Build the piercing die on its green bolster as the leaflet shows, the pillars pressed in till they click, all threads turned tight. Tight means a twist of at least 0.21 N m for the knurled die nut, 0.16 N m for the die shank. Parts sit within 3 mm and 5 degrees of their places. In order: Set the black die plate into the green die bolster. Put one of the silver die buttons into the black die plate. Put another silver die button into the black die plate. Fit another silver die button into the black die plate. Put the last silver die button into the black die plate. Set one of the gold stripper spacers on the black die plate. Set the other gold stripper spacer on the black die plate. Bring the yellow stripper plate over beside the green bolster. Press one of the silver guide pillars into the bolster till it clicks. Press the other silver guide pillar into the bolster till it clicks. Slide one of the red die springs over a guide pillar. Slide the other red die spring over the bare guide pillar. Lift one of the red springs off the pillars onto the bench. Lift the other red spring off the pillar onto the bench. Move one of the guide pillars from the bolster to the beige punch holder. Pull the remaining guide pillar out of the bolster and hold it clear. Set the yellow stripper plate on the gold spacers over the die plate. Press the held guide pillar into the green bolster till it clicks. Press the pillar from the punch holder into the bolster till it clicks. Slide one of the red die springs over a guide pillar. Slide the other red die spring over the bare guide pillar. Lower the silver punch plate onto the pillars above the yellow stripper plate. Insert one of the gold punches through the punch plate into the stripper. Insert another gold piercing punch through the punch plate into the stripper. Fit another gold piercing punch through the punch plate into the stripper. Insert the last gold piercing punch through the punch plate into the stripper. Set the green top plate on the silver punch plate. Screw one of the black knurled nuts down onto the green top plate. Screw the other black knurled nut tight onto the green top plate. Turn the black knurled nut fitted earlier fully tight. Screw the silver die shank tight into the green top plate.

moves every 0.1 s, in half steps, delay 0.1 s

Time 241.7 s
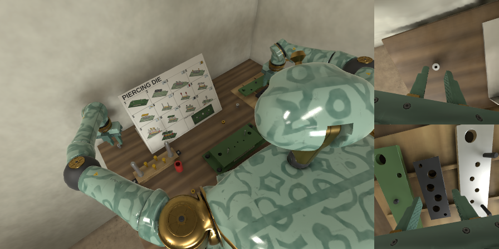C552 R582685439500600501559501419058e627620382 L393687373500600501600500509030e413618304

R499516504
R498532507
R499536504 L500498500
R500532500
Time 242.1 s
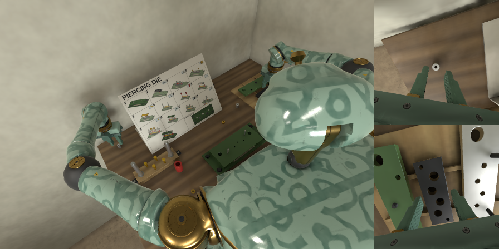C552 R582689440500600500559500419054e625622383 L393687373500600501600500509030e413618304

R500516500
R500506500500502500460
R500498500500500500460
R500496498500500500460
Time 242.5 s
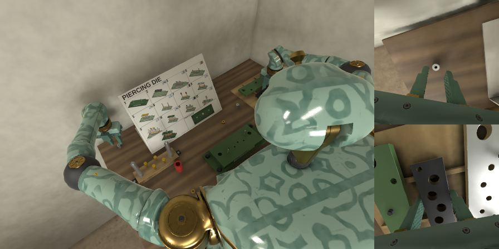C552 R582693440500600500559500419048e624624383 L393687373500600501600500509030e413618304

R500496498500500500490
R499494496500500500490
R495478489500500500490
R489460478
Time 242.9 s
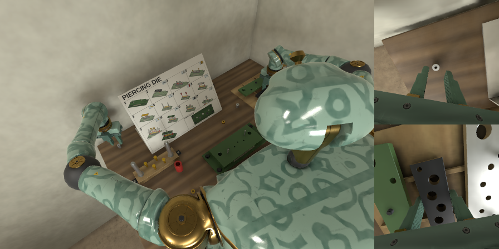C552 R582693440500600500559500419048e625624383 L393687373500600501600500509030e413618304

R474450451
R459448425
R454456412
R451464409
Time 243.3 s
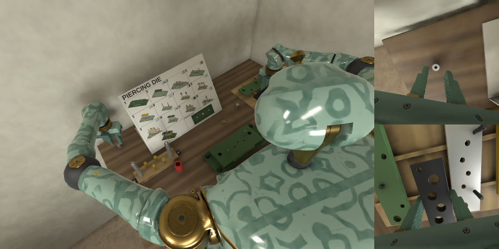C552 R575683428500600501559501419048e629620381 L393687373500600501600500509030e413618304

R451470407
R448472405499502502500
R448474405
R448478404
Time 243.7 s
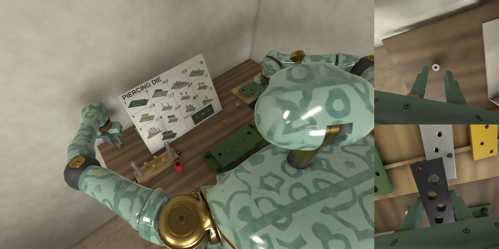C552 R566679411500600501558501419048e632618380 L393687373500600501600500509030e413618304

R448480404
R448480404
R448482405
R448484405
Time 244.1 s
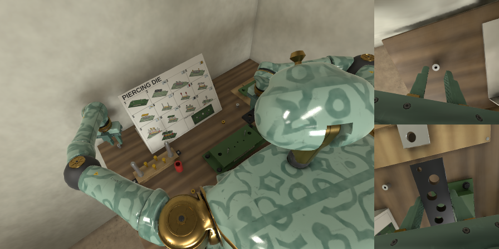C552 R554675389500600501558501419048e627618382 L393687373500600501600500509030e413618304

R448486404
R448488404498502500500
R447490402
R449494407
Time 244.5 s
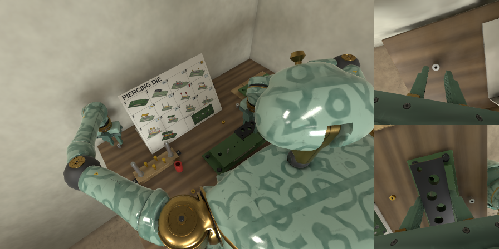C552 R543673369500600500557501418048e615619386 L393687373500600501600500509030e413618304

R458502422e425524506
R470508443
R484506469
R495502489
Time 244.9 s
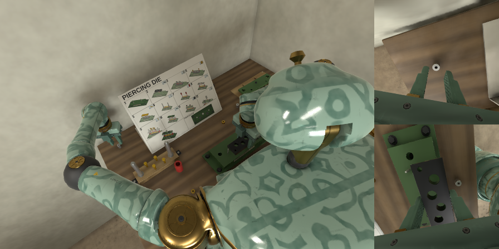C552 R535674354500600500557500418048e600623388 L393687373500600501600500509030e413618304

R500496498
hold
hold
R501494498
R491502514
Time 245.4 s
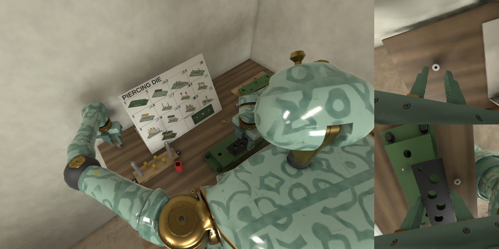C552 R534674354499600500557500418048e599624388 L393687373500600501600500509030e413618304

R472514546502500500500
R470520553501500498500
R484514528
R495506505
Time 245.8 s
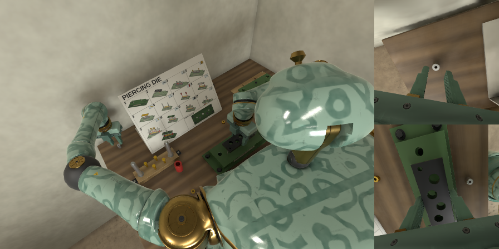C552 R530678361500600500557500418048e597624388 L393687373500600501600500509030e413618304

R501504498
R501504498
hold
hold
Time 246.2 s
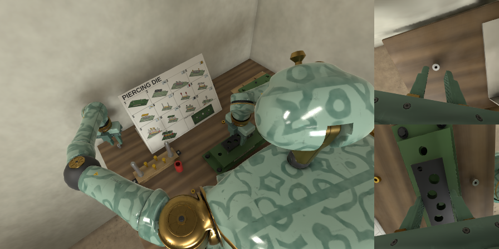C552 R530680362500600500557500418048e597625388 L393687373500600501600500509030e413618304

hold
hold
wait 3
R501524498
R501550498
